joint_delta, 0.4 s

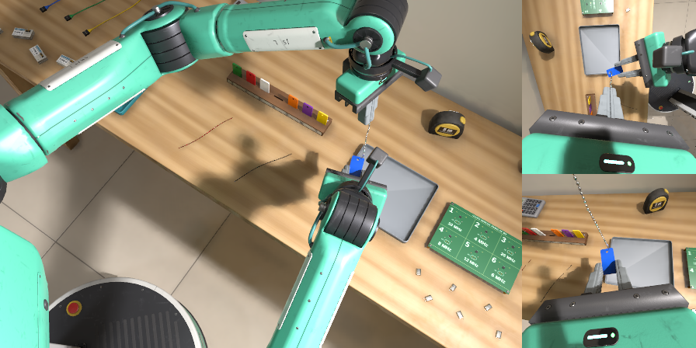R joints 58 -9 -49 68 -136 67 -7, 705 229 137, 35 61 -71, 87 -49 0, 24. L joints 81 36 -54 75 -102 107 -25, 715 281 273, 9 -16 -98, -86 -52 1, 0. Torso joints 601. Camera 457 -87 975, 7 39 -92, 98 -20 0

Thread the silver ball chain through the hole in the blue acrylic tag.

R499500499500499499500476 L509531462529526480539502 T501
